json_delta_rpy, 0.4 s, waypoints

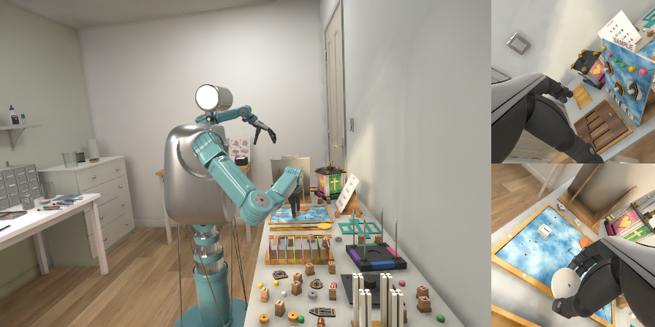R 416 -95 54, 0 0 -100, 33 94 0, 50, tips 15 13 124, 22 79 126, 4 78 125. L 360 400 334, 0 0 -100, -99 17 0, 96, tips 15 12 123, 21 -106 124, 4 -106 125. Base. Camera 157 -1327 507, 4 98 -17, 99 -6 -8

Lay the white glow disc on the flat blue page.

{"right": {"position": {"x": 35.9, "y": 21.2, "z": -7.5}, "rotation": {"roll": 0.0, "pitch": -0.1, "yaw": -17.1}, "grip": 0.37, "thumb": {"thumb_x": -0.2, "thumb_y": 5.5, "thumb_z": -0.6}, "index": {"index_x": -0.3, "index_y": -4.3, "index_z": -0.3}, "middle": {"middle_x": 0.2, "middle_y": -2.0, "middle_z": -0.6}}, "left": {"position": {"x": 0.8, "y": -0.4, "z": -0.8}}}
